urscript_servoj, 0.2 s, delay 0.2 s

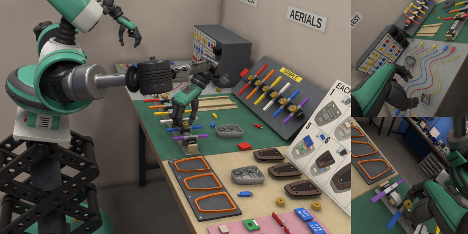R joints 122 39 -111 88 122 -114 -151, 466 -221 74, -1 0 -100, -94 -33 1, 26, tips 15 27 124, 24 67 125, 7 67 125, -10 40 66, -21 39 59. L joints 118 108 -80 105 108 -81 -27, 399 500 174, 0 1 -100, -90 43 0, 50, tips 15 -14 125, 24 -79 125, 7 -80 125, -10 -40 66, -21 -39 59. Torso joints 159. Base. Camera 64 -1384 670, 27 86 -42, 96 -28 4
servoj([2.1248, 0.6871, -1.9410, 1.5440, 2.1237, -1.9970, -2.6418]) # right
rq_move(187) # right
set_thumb([0.015, 0.027, 0.124]) # right
set_index([0.024, 0.067, 0.125]) # right
set_middle([0.007, 0.067, 0.125]) # right
set_ring([-0.010, 0.040, 0.066]) # right
set_little([-0.021, 0.039, 0.059]) # right
servoj([2.0656, 1.8914, -1.4027, 1.8263, 1.8935, -1.4151, -0.4717]) # left
rq_move(122) # left
set_thumb([0.015, -0.014, 0.125]) # left
set_index([0.024, -0.079, 0.125]) # left
set_middle([0.007, -0.080, 0.125]) # left
set_ring([-0.010, -0.040, 0.066]) # left
set_little([-0.021, -0.039, 0.059]) # left
set_torso([0.159])
set_base([0.000, 0.000, 0.0000])

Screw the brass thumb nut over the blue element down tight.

servoj([2.1205, 0.7241, -1.9434, 1.5124, 2.2147, -1.9365, -2.4461]) # right
rq_move(246) # right
set_thumb([0.017, 0.048, 0.118]) # right
set_index([0.023, 0.057, 0.123]) # right
set_middle([0.006, 0.056, 0.122]) # right
set_ring([-0.010, 0.040, 0.063]) # right
set_little([-0.020, 0.039, 0.056]) # right
servoj([2.0652, 1.8925, -1.4037, 1.8279, 1.8933, -1.4140, -0.4717]) # left
rq_move(123) # left
set_little([-0.021, -0.039, 0.060]) # left
set_base([0.000, 0.000, 0.0002])
